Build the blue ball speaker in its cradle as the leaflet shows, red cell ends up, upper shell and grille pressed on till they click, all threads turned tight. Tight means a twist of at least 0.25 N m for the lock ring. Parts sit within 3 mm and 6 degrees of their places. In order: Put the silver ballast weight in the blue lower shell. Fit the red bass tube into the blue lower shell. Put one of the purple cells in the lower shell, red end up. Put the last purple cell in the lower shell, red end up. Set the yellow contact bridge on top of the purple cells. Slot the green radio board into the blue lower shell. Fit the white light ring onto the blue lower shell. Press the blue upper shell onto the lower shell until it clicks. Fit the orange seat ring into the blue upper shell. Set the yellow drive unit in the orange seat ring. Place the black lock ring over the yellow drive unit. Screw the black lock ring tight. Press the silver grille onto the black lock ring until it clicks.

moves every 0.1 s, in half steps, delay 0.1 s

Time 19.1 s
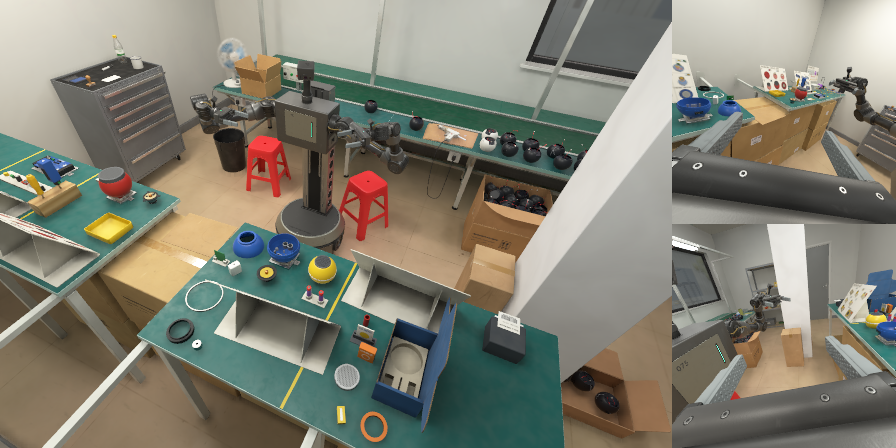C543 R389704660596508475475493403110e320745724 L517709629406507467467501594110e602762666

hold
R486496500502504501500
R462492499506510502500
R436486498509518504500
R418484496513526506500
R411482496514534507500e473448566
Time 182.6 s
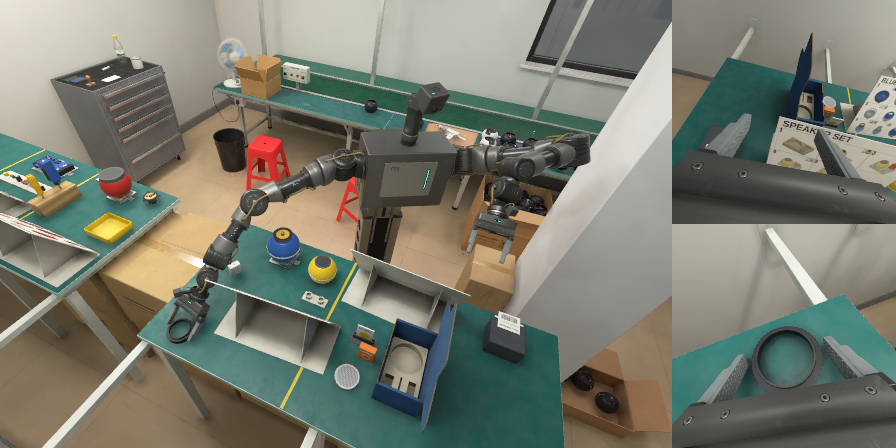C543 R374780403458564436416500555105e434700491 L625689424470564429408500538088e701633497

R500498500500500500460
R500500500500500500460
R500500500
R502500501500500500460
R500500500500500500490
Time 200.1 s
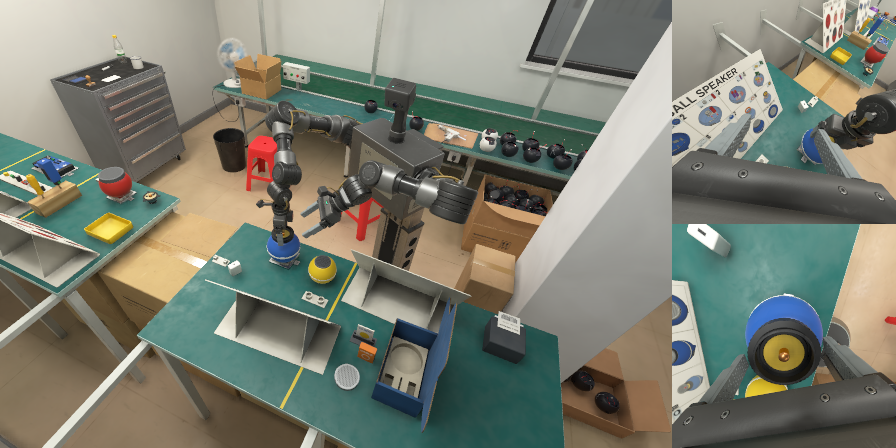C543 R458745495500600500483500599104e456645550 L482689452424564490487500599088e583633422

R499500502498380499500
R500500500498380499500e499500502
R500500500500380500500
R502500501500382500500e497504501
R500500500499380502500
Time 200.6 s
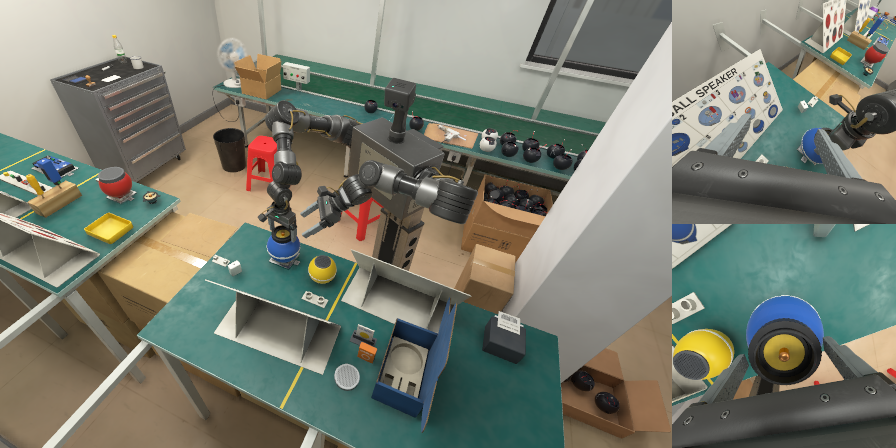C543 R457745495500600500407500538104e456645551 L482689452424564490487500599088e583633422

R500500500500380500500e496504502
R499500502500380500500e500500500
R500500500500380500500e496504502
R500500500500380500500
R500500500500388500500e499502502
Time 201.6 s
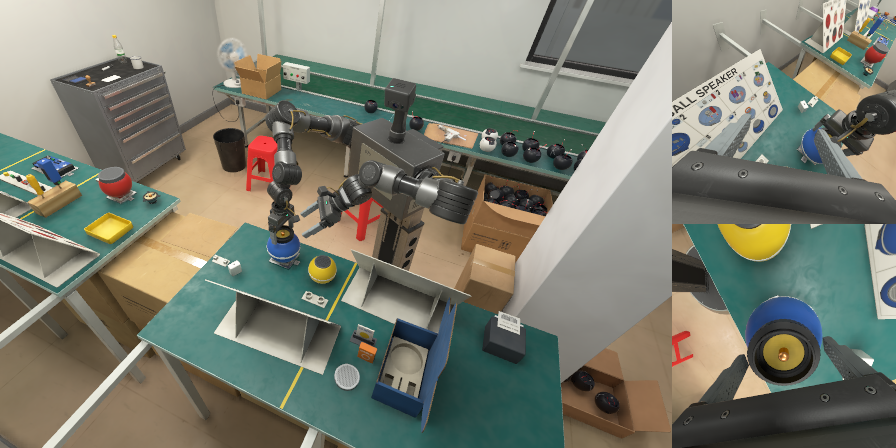C543 R457745495500600500451500413104e456645551 L482689452424564490487500599088e583634422

R500500500500500500460
R502500501500500500460
R500500500500500500490
R500500500500500500490
R500500500500500500490
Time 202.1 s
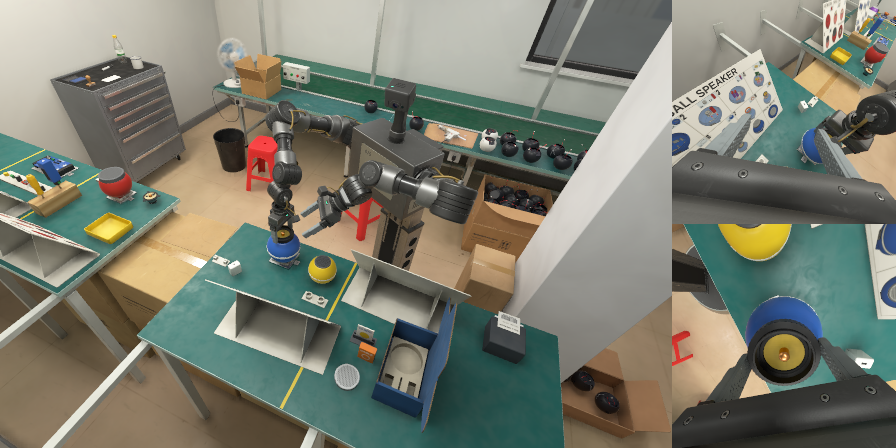C543 R458745495500600500451500413091e456645551 L482689452424564490487500599088e583634422

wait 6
R501500503
hold
hold
hold
R501500503500544500500
R501500503500590500500
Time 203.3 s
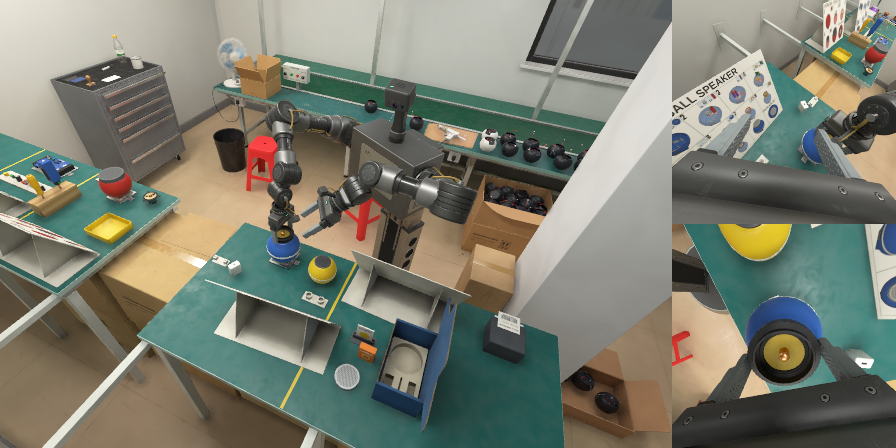C543 R458745495500600500450500414091e455645551 L482689452424564490487500599088e583634422

R502502501500618500500
R500502500501620498500
R502502501501620498500
R502500501500618500500
R502500501500618500500
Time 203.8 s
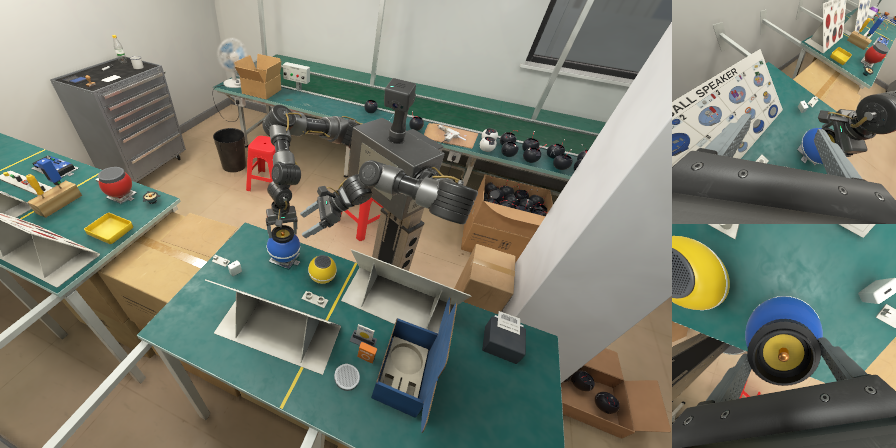C543 R457745495500600500400500492091e451652553 L482689452424564490487500599088e583634422

R502502501500620500500
R502502501500622500500e489522502
R502502501500620500500e494510501
R502502501500618500500e499500502
R503502499500618500500e503496499
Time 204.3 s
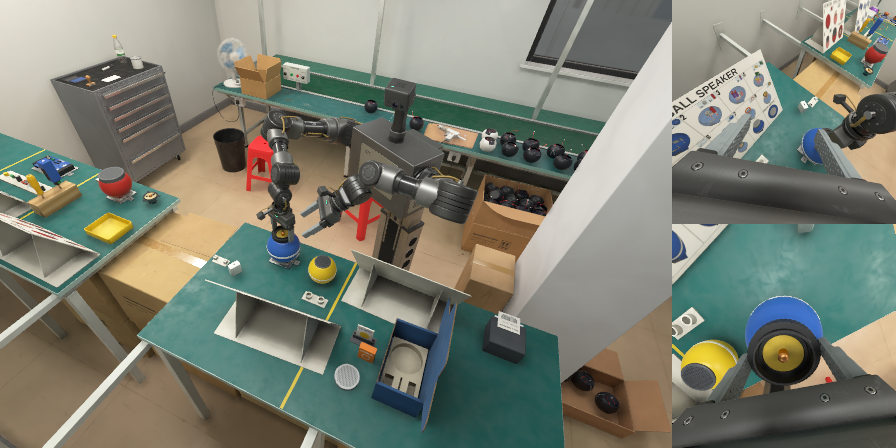C543 R457745496500600500440500580091e449656553 L482689452424564490487500599088e583633422

R503502499500620500500e500500500
R503502499500620500500e497506501
R502502501498622499500e498500503
R502502501498620499500
R503502499500620500500e502496501
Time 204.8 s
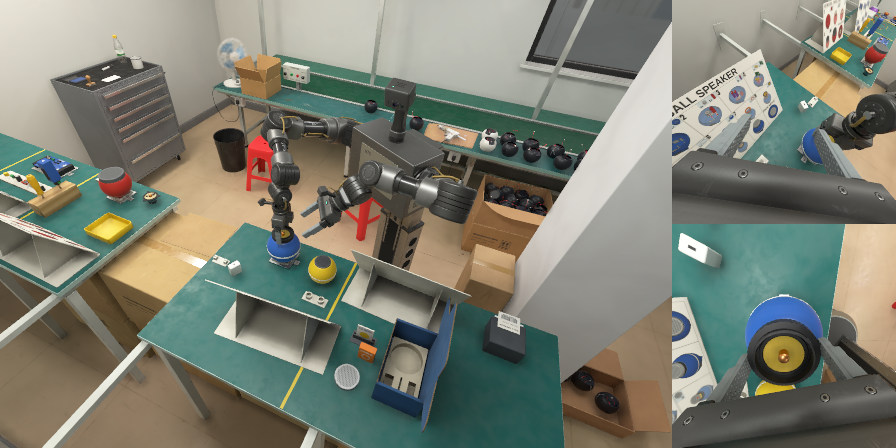C543 R457746496500600500546500589091e449656553 L482689452424564490487500599088e583634422

R503502499500620500500
R503502499500620500500e503494499
R503502499500620500500
R501502498498620499500e500498500
R500502500498620499500e498500503
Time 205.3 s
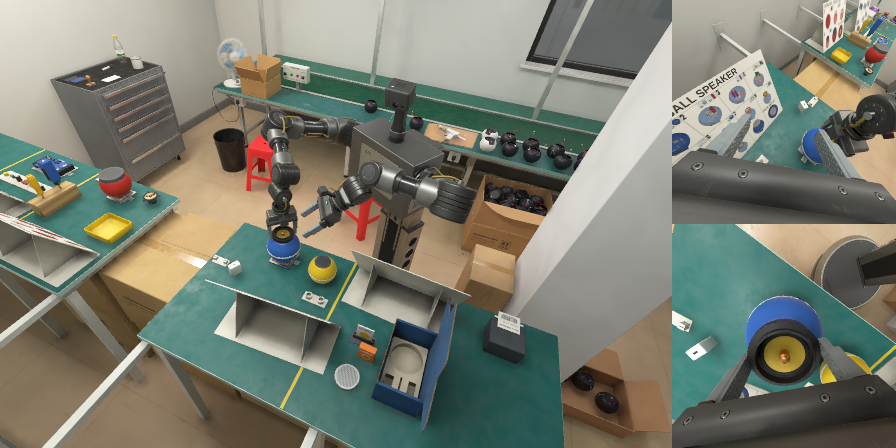C543 R458746496499600500598501518091e449656553 L482689452424564490487500599088e583633422

R500502500498618499500
R501500498500612500513e496514499
R501500498500576500500
hold
hold
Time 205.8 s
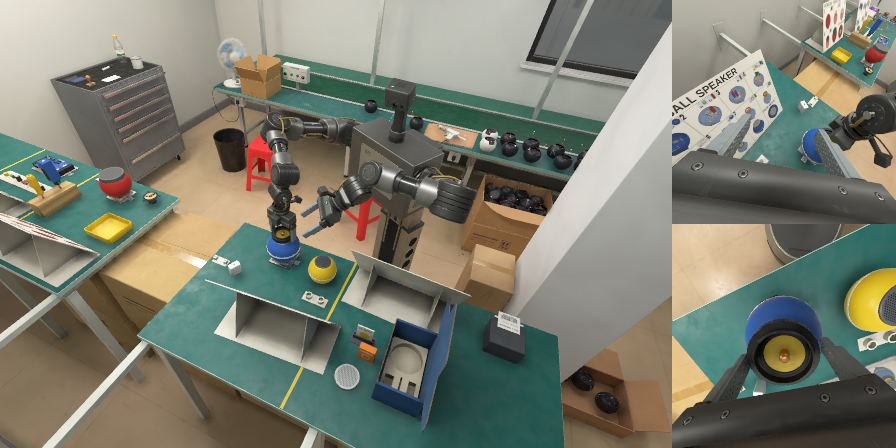C543 R458746495500600500580500440104e448658553 L482689452424564490487500599088e583634422

R501500503500492500500
R499500502500454500500e506486499
R500500500500412500500
R501498498500388500500
R502500501500382500500e514472497
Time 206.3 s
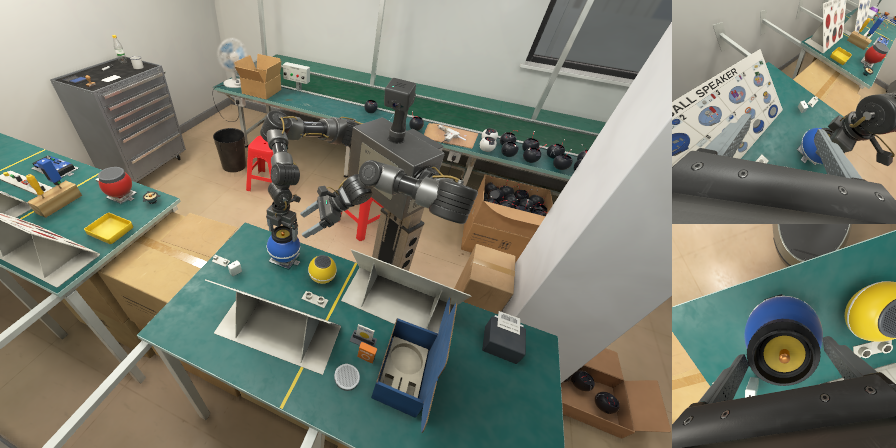C543 R458746495500600500596500473104e449655553 L482689452424564490487500599088e583633422

R500500500500380500500
R500500500500380500500
R500498500500380500500
R499498502500380500500e516472494
R500500500500380500500
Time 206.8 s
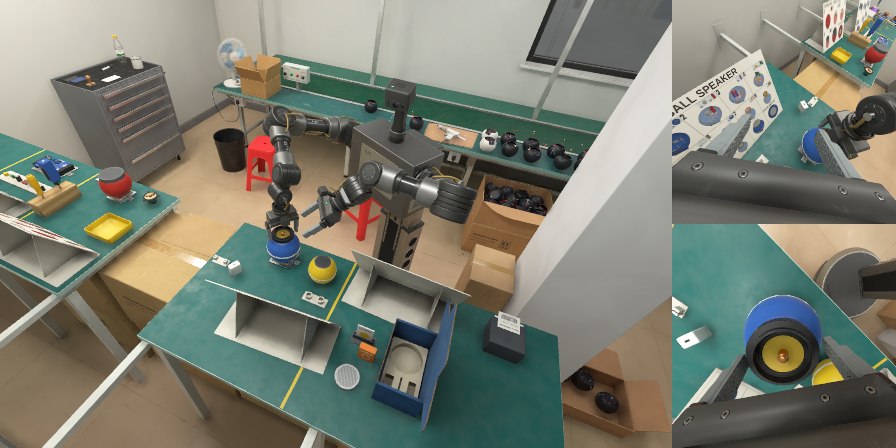C543 R458746495500600500574500567104e453649552 L482689452424564490487500599088e583634422

R500500500500380500500
R502500501500380500500e509488497
R500498500500382500500
R500500500500380500500e502498501
R500500500500380500500
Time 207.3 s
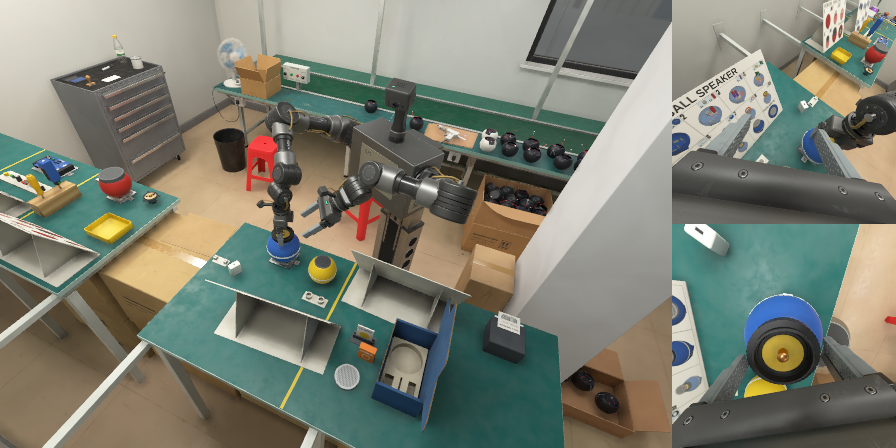C543 R458746495500600500483500599104e456645551 L482689452424564490487500599088e583633422

R500500500500380500500e495504504
R500498500500380500500
R500500500498380499500e495502504
R500500500498380499500e496504502
R499500502500380500500
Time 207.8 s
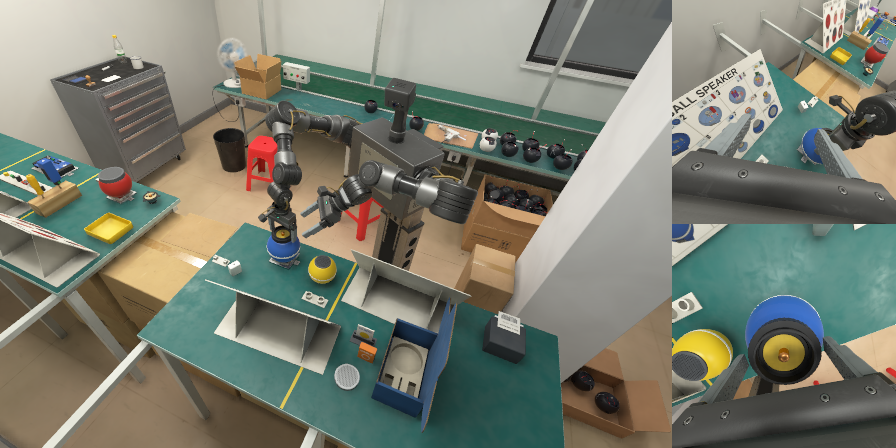C543 R458746495500600500404500528104e455645551 L482689452424564490487500599088e583633422

R499500502500382500500e500500500
R502500501500380500500e500500500
R503500499500380500500e493508503
R500500500500380500500
R500500500500388500500e499502502
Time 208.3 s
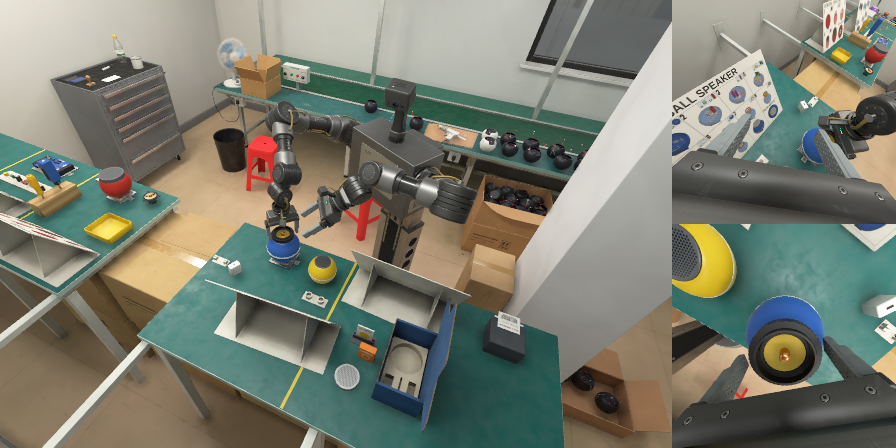C543 R458746496500600500425500434104e455645551 L482689452424564490487500599088e583633422

R500500500500424500500
hold
hold
R500498500500500500460
R500500500500500500460
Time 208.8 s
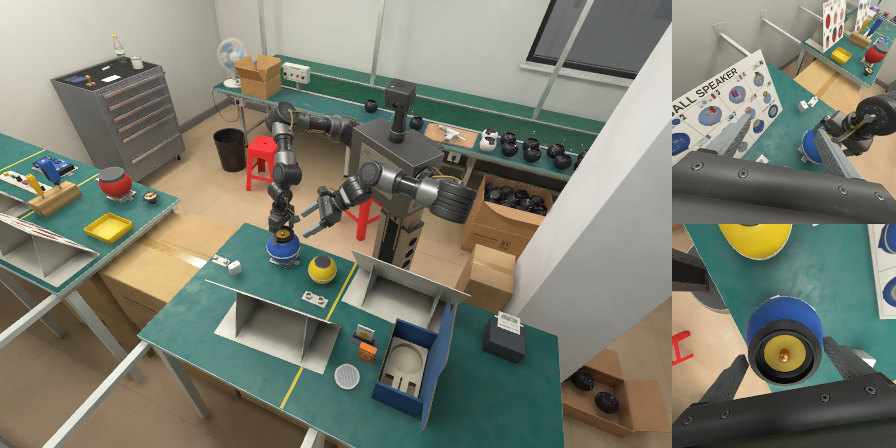C543 R458746496500600500451500413104e455645551 L482689452424564490487500599088e583634422

R500500500500500500460
R500500500500500500460
R502500501500500500490
R502500501500500500490
R500500500500500500490
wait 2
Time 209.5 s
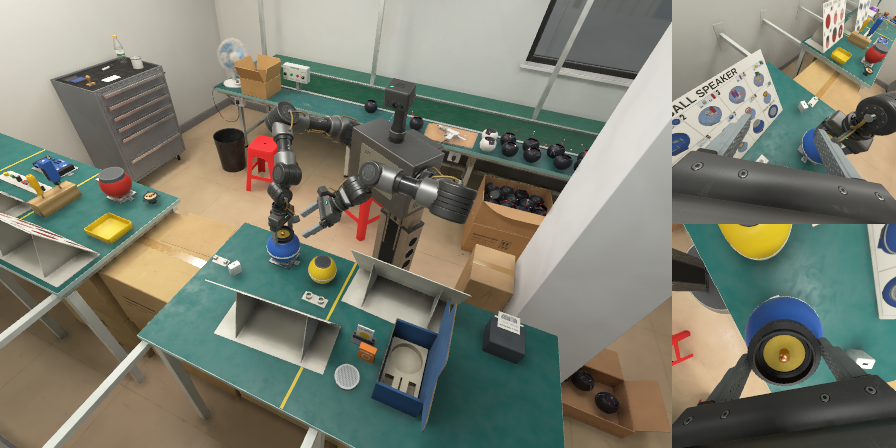C543 R458746495500600500451500413091e455645551 L482689452424564490487500599088e583634422

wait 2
R502500501500542500504
R502500501500584500500
R499500502500610500500
R499500502498612499500
R502500501498614499500
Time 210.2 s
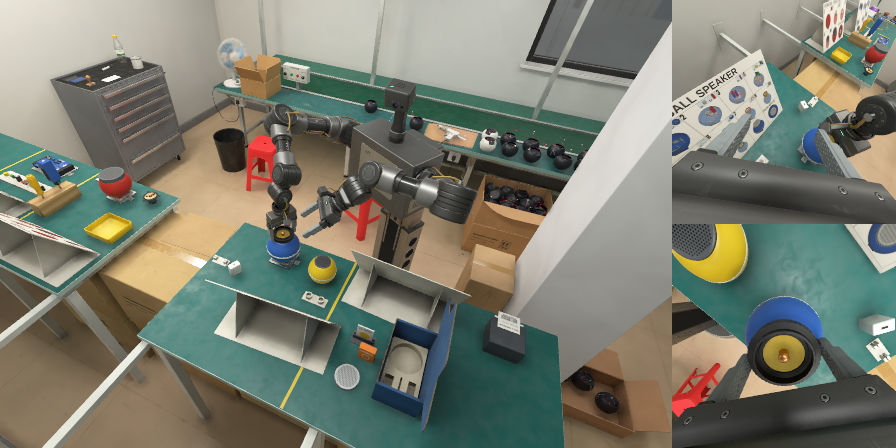C543 R457746495500600500409500459091e452650552 L482689452424564490487500599088e583634422

R502500501500614500500
R502500501500614500500
R502502501500612500500
R502502501500612500500
R502502501500612500500e496510499
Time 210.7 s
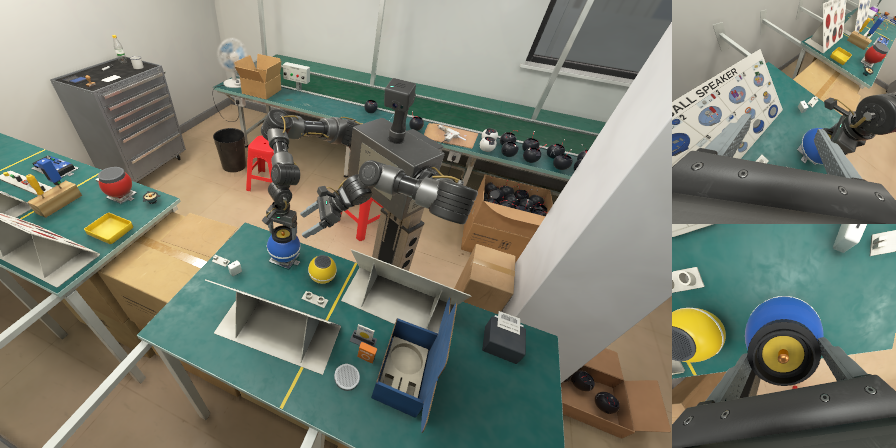C543 R457746495500600500419500558091e449656553 L482689452424564490487500599088e583634422

R502502501500612500500e500500500
R502502501500612500500e500500500
R502502501500614500500e501500498
R502502501501612498500
R502502501501612498500e501500498
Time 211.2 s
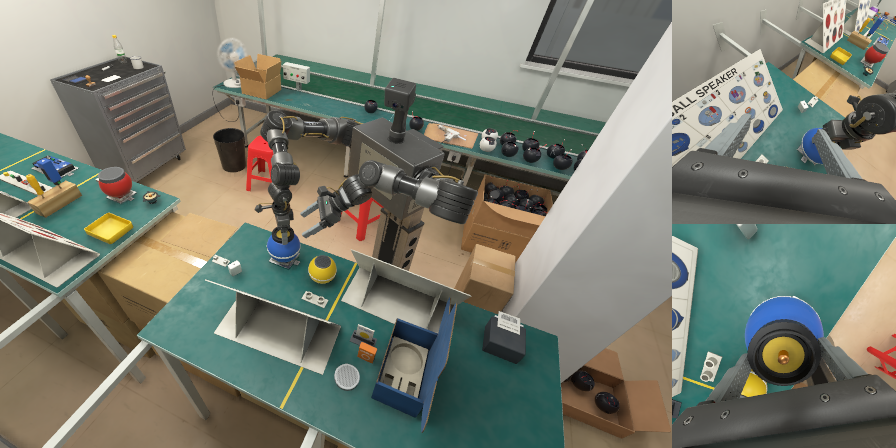C543 R457746495500600500500500600091e449656553 L482689452424564490487500599088e583633422

R503502499500612500500e501500498
R503500499500612500500e503496499
R503500499500612500500e501500498
R502502501500612500500e499502502
R502502501501612498500e500498500
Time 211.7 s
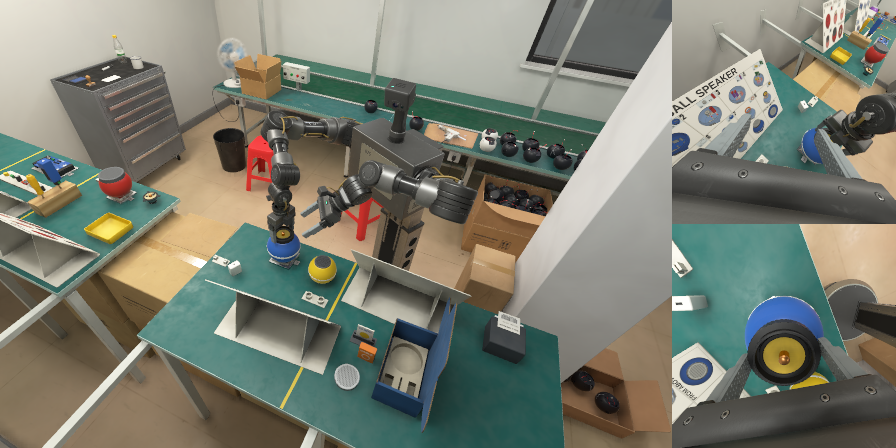C543 R457746496499600500581501559091e449656553 L482689452424564490487500599088e583634422

R502502501499612497500
R503502499501612498500e501500498
R503500499501612498500e501502498
R503500499501604498500
R501500498500570500500
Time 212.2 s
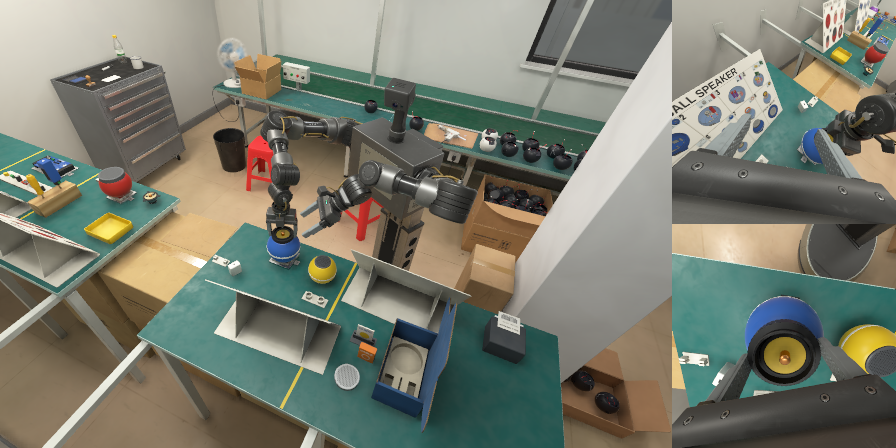C543 R457746496499600500598501479091e449657553 L482689452424564490487500599088e583634422

R501500498498532499500
hold
hold
hold
R501500498500534500500e504492498
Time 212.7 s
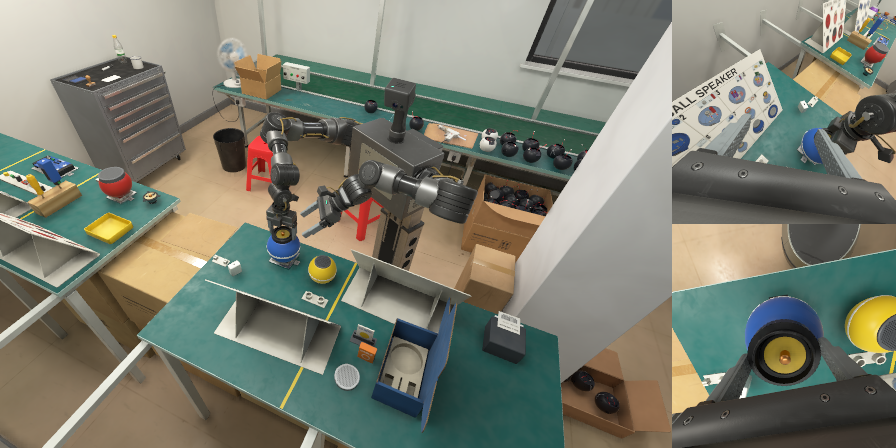C543 R457746496500600500594500466091e448658553 L482689452424564490487500599088e583634422

R501500498500562500513e505492496
R501500498500556500500
hold
hold
R499500502500498500500
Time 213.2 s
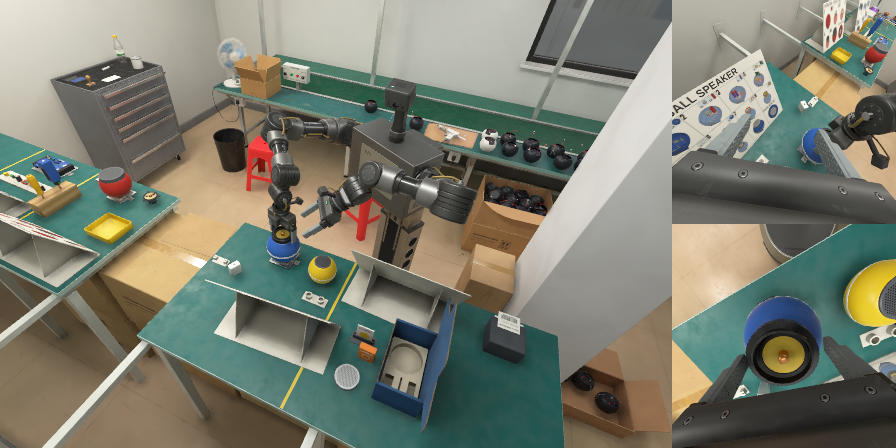C543 R458746495500600500580500440104e449657553 L482689452424564490487500599088e583634422

R501500503500476500500
R501500503500452500500
R499500502500436500500e506482502
R500500500500438500500
R500498500500458500500
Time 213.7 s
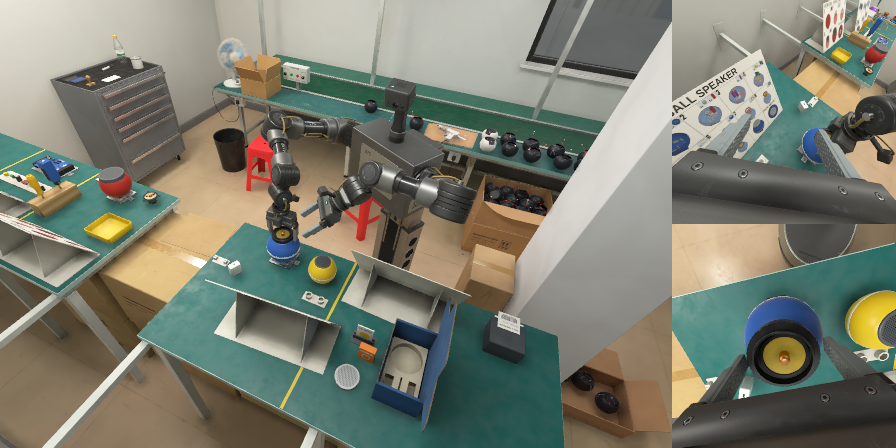C543 R458746496500600500597500476104e449655553 L482689452424564490487500599088e583634422

hold
hold
R500500500500500500495
hold
R500500500500500500495
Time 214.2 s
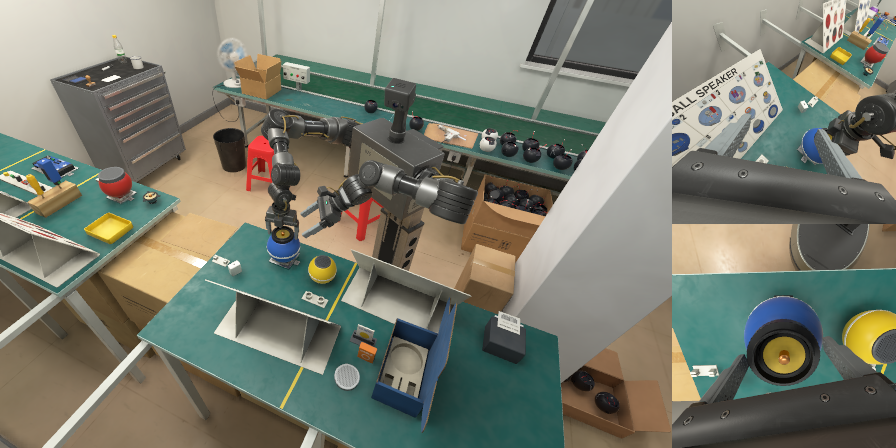C543 R458746496500600500598500480098e450654553 L482689452424564490487500599088e583634422

R500500500500500500495
hold
R500500500500500500495
hold
R503500499500500500495
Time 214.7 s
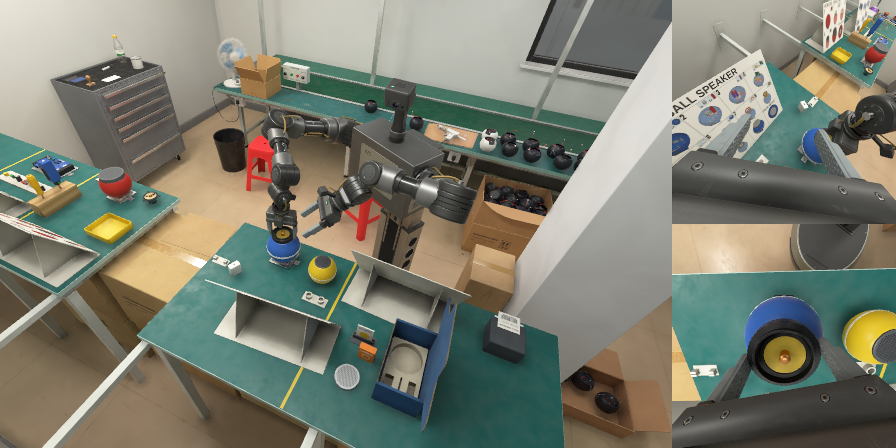C543 R457746496500600500598500480091e450654553 L482689452424564490487500599088e583634422

hold
hold
hold
hold
R502500501498516499500
R502500501498530499500
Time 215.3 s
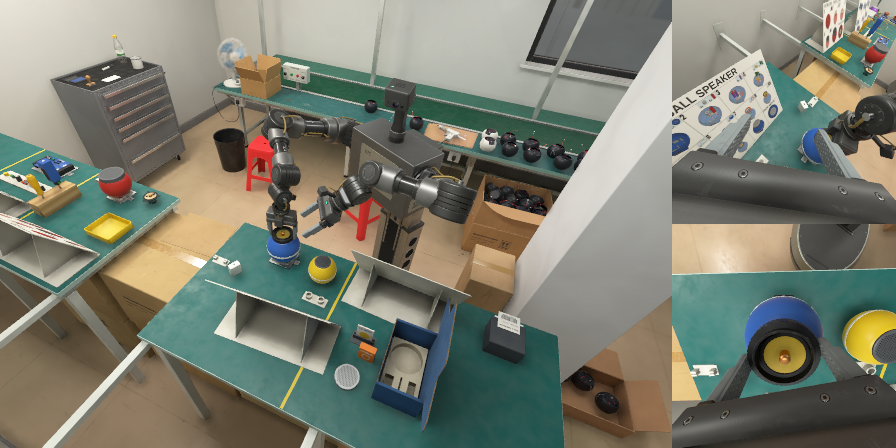C543 R458746495499600500598500478091e450654553 L482689452424564490487500599088e583634422

R502500501501530498500
R500500500501516498504
hold
R500500500500506500504
hold
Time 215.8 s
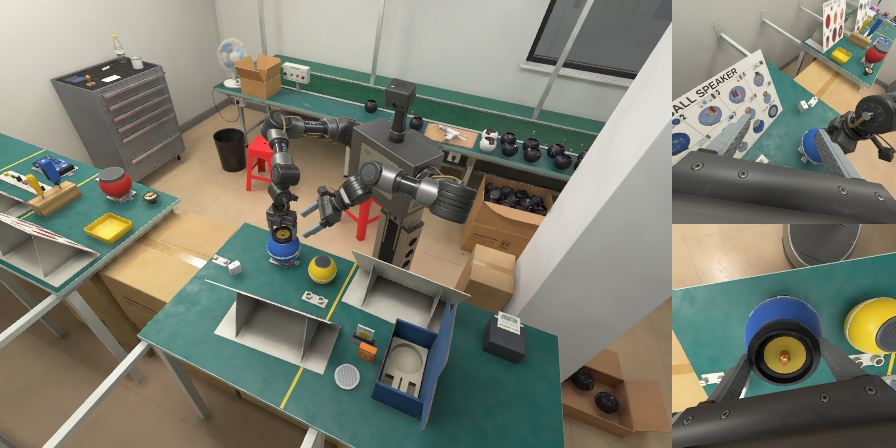C543 R458746496500600500595500468091e449655553 L482689452424564490487500599088e583634422

hold
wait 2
R500500500500506500513 L513506480507500497500
R500500500500500500500 L527514460513500492500
R501498498500464500500 L542522430522498486500
R502498497500426500500e511476498 L550524411527494484500
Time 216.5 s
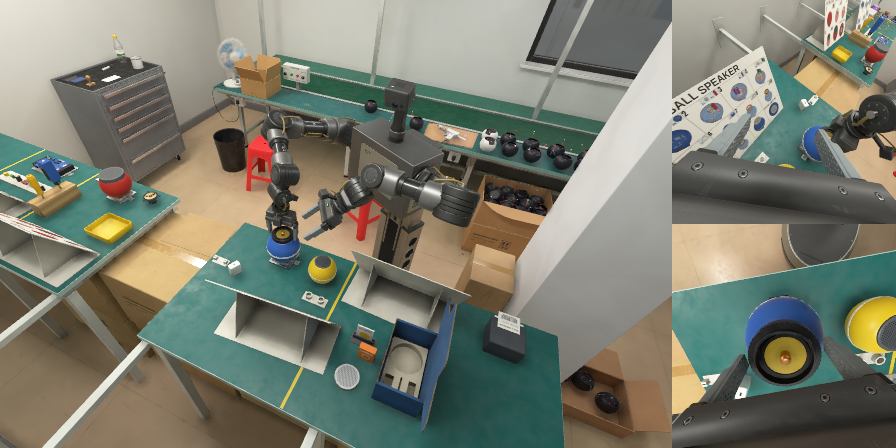C543 R457746496500600500597500474104e449655553 L486692445427568495486493599088e590638418

R501496498500402500500 L553524399530490484500
R502496501499396502500 L551524399527488484504e560536478
R502496501500396500500 L545524400524486485500e549528484
R499496502500398500500 L539522398523484487507
R497496501500396500500 L537524395522480486500
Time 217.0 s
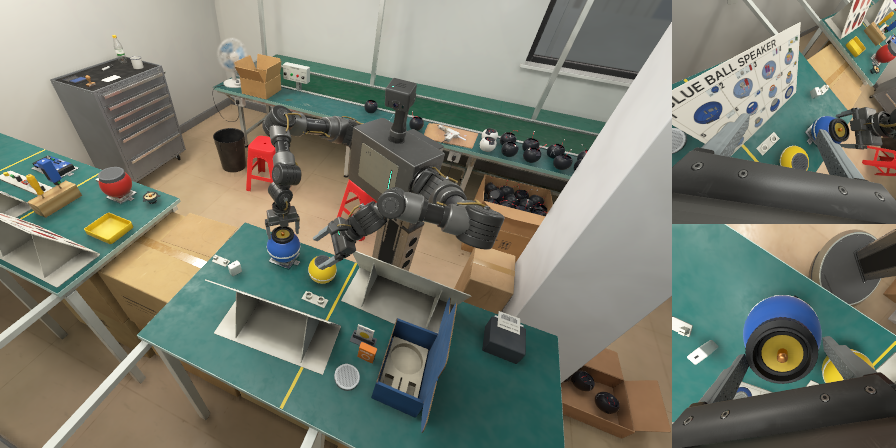C543 R458746495500600500587500549104e453649552 L497697423435576504476475594095e604648412

R500496500500396500500 L536526389521476487504
R500496500500396500500 L532526387518474488500
R500496500500396500500 L529526387518472488503
R500496500500396500500e506490502 L523526390515472488500
R499494502500402500500 L517530391512470489503e471502500
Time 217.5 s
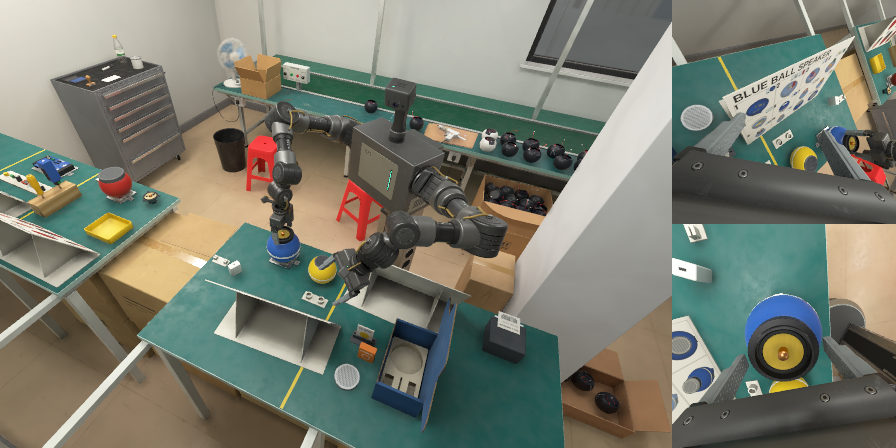C543 R458745495500600500519500598104e455645551 L505703396442582505455463581102e604652411

R499484502500434500500e503490507 L514536389509468489500e461502501
R495468504 L509538389507468490503
R482454519497494505500 L508548390505468489500
R463446538492496512500 L504556397503468488500
R440452561487492520500 L503572408502466487500
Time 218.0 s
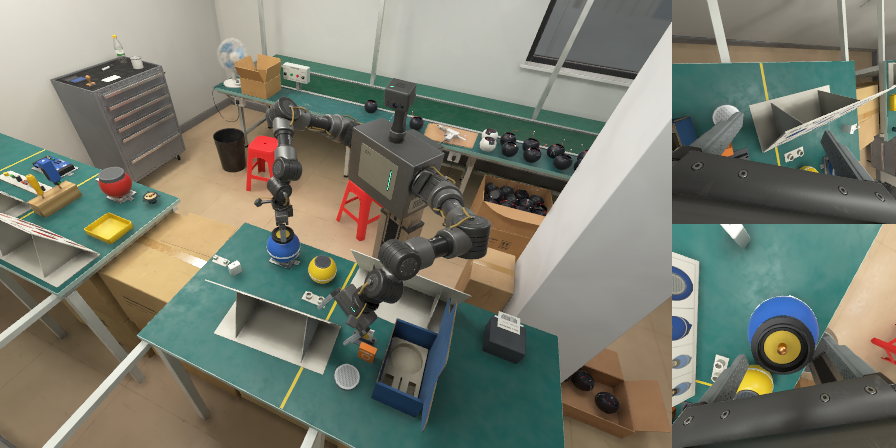C543 R455737498496600498480501598104e455639557 L509715366450587497431462561108e591655411

R427464577485488526500e463472598 L501584423497468486500
R424478582484484531500e461484602 L507600447496468485500
R426488578486482532500e458500602 L512610467494468484500
R430498576486482532500e458516599 L522616488492470483500
R436504570486482532500e455534600 L528614504491472482500
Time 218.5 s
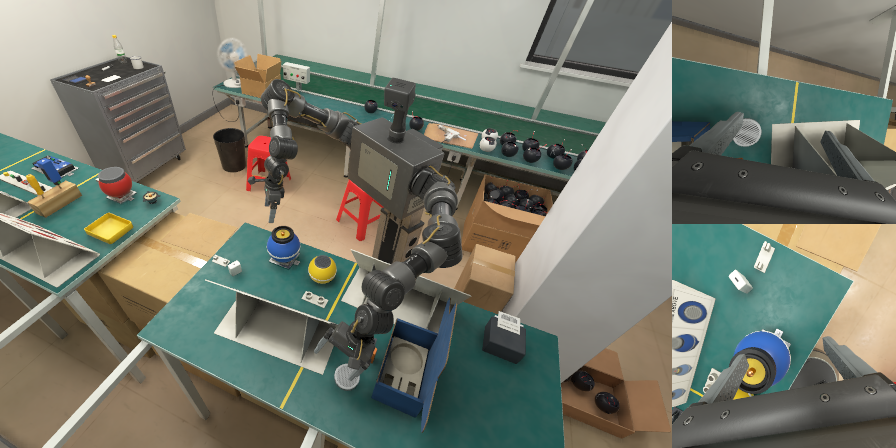C543 R438731515476596485468507594104e445636582 L511736355463592485414472543108e581666409

R437510569487482534500e456546598 L535610519487474479500
R437516569487482534500e461552602 L540606527487476477500
R438518572485482533500e464564611 L539596531487480477500
R437520573485482533500e470574624 L538588530488484478500
R433516575486482532500 L528564523491488482500
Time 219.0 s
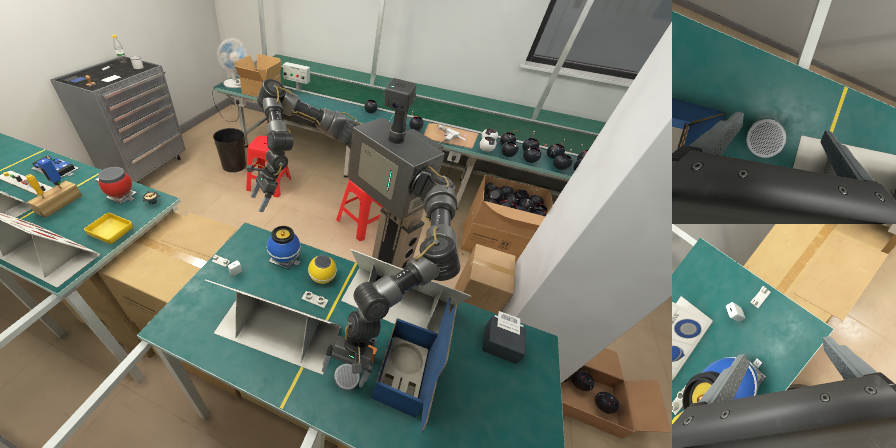C543 R421735533453582466450507586104e436650608 L521763360486594470404494526108e581675408

R430514576486484532500 L517540514493492488500e487526501
R432508577487486530500 L507518507e496518499
R440504573491490528500 Le501512498
R455500554494494520500
R471498533497496512500
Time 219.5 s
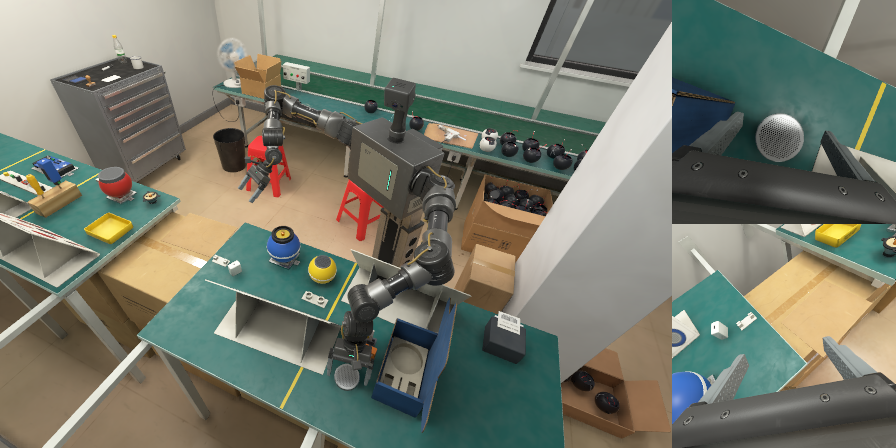C543 R407737550441567455440501580104e439668641 L523769362492594467403500522108e580679408

R486498514 L501502498
hold
hold
hold
R500500500
